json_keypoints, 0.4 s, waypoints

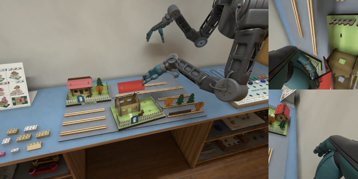R 459 -160 356, 0 0 -100, 100 0 0, 96, tips 15 -12 123, 21 106 124, 4 106 125, -13 107 122. L 466 196 200, 64 71 -29, -47 66 59, 0, tips 17 -41 123, 22 -55 122, 3 -54 121, -10 -40 67. Base. Camera 310 996 705, 21 -80 -57, -96 -26 0
{"right": {"points": [458.6, -160.0, 476.2, 400.5, -159.9, 356.3, 516.5, -159.9, 356.2], "thumb": [14.9, -12.0, 123.1], "index": [21.1, 105.6, 124.2], "middle": [3.9, 106.3, 125.3], "ring": [-12.5, 106.7, 121.6]}, "left": {"points": [389.6, 110.4, 234.6, 461.5, 202.7, 205.8, 470.8, 189.5, 193.9], "thumb": [16.9, -40.7, 122.8], "index": [21.9, -55.3, 122.0], "middle": [3.5, -54.1, 120.5], "ring": [-10.0, -40.3, 66.6]}, "base": [0.0, 0.0, 0.000]}

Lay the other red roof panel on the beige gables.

{"right": {"points": [458.6, -160.2, 476.4, 400.6, -160.1, 356.4, 516.6, -160.1, 356.4]}, "left": {"points": [388.3, 156.7, 224.1, 450.7, 258.6, 208.9, 458.7, 249.2, 192.7], "thumb": [17.5, -53.7, 117.5], "index": [21.2, -49.0, 119.4], "middle": [4.1, -49.6, 118.1], "ring": [-9.8, -40.0, 66.2]}, "base": [0.2, 0.1, 0.000]}
